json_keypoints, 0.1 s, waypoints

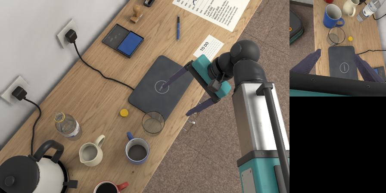R 687 16 159, -3 53 -85, 82 50 29, 108. Camera 406 203 978, 35 -9 -93, -20 -98 2
{"arm": {"points": [689.9, -47.7, 260.7, 634.6, -15.8, 140.7, 739.2, 48.1, 177.7]}}

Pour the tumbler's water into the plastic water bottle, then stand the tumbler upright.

{"arm": {"points": [692.3, -50.3, 226.6, 616.9, 1.5, 126.1, 733.2, 51.2, 145.9]}}
